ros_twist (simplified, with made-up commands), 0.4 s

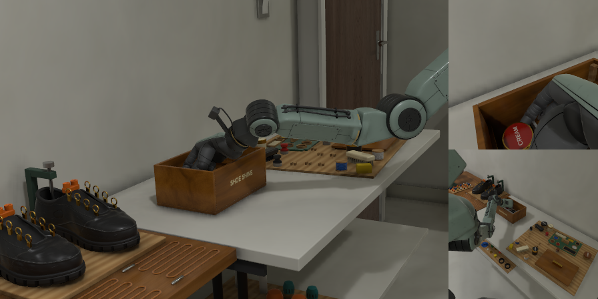R 815 413 58, 49 47 -74, 67 -74 -3, 25, tips 19 25 149, 19 86 150, 8 53 76, -13 51 68. Base. Camera 85 1625 481, 44 -87 -24, -90 -44 -5

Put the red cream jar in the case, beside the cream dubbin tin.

twist: {linear: {x: 0.000, y: 0.000, z: -0.004}, angular: {x: 0.00, y: 0.00, z: 0.00}}
gripper: {position: 0.026}
thumb: {thumb_x: -0.004, thumb_y: -0.047, thumb_z: 0.009}
index: {index_x: -0.006, index_y: 0.047, index_z: 0.010}
middle: {middle_x: 0.000, middle_y: 0.000, middle_z: 0.000}
ring: {ring_x: 0.000, ring_y: 0.000, ring_z: 0.000}
cmd_vel: {linear: {x: 0.000, y: 0.000}, angular: {z: 0.000}}
